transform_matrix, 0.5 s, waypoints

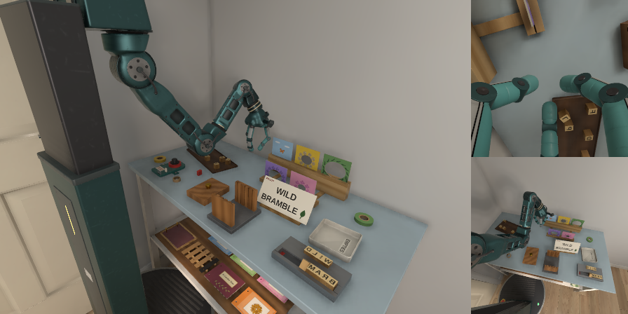R 486 -161 136, -11 -1 -99, -60 80 6, 29, tips 0 -23 152, 19 11 152, -20 11 152. Camera -330 -689 538, 72 55 -42, 62 -79 2
matrix: -0.791 -0.602 -0.110 0.486 -0.606 0.796 -0.005 -0.161 0.091 0.062 -0.994 0.136; gripper: 0.029; thumb: 0.000 -0.023 0.152; index: 0.019 0.011 0.152; middle: -0.020 0.011 0.152

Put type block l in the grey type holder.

matrix: -0.309 -0.951 -0.029 0.497 -0.951 0.309 0.002 -0.013 0.007 0.028 -1.000 0.067; index: 0.020 0.011 0.152; middle: -0.021 0.012 0.152
